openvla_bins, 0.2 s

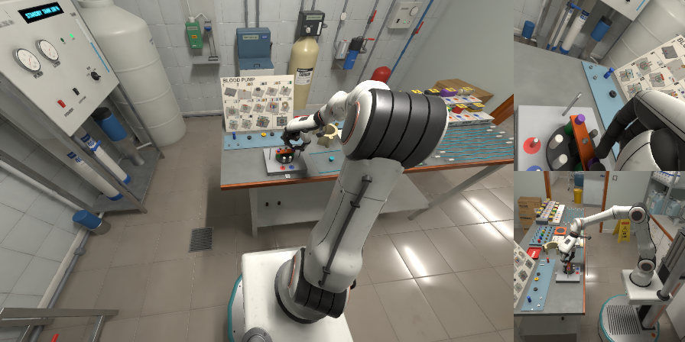R 178 -113 845, 1 63 78, -82 -44 36, 0, tips 24 50 154, 26 79 156, 9 64 89, -14 60 79, -31 60 72. Base. Camera 671, 0 -64 -77

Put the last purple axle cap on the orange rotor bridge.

128 126 125 128 128 128 9 128 125 128 127 132 129 128 128 130 128 128 130 128 127 130 128 128 128
